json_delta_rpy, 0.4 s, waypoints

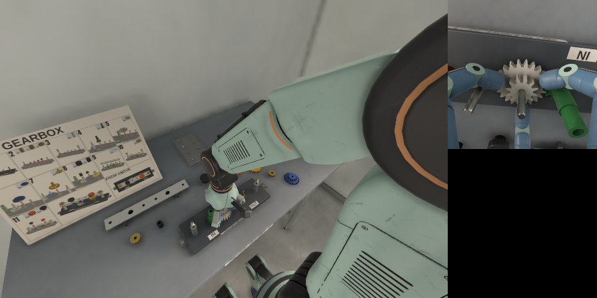R 261 6 30, 0 0 -100, 41 91 0, 42, tips 0 -30 132, 25 14 132, -25 14 132. Base. Camera 46 161 569, 58 -43 -69, -60 -80 0

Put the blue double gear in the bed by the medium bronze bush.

{"arm": {"position": {"x": -0.9, "y": -4.4, "z": 50.1}, "thumb": {"thumb_x": 0.0, "thumb_y": 0.5, "thumb_z": 0.0}, "index": {"index_x": 0.2, "index_y": 0.0, "index_z": -0.1}, "middle": {"middle_x": -0.1, "middle_y": 0.2, "middle_z": -0.1}}}
